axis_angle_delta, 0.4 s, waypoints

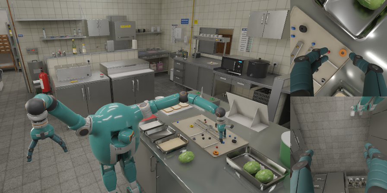R 385 -456 444, 0 0 -100, 0 100 0, 126, tips 0 -75 146, 12 74 147, -12 74 147. L 432 686 153, 7 22 -97, 54 -83 -14, 53, tips 0 36 146, 12 -35 147, -12 -34 147. Base. Camera 1214 -401 1003, -81 44 -38, 48 88 -1

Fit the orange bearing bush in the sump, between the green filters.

right position: 0.0 0.0 0.0
left position: -2.9 -1.3 -10.0; rotation: -0.78 0.29 -0.55 15.9; gripper: 5.3; thumb: 0.0 0.0 0.0; index: 0.0 0.0 0.0; middle: 0.0 0.0 0.0
base: 0.0 0.0 0.0
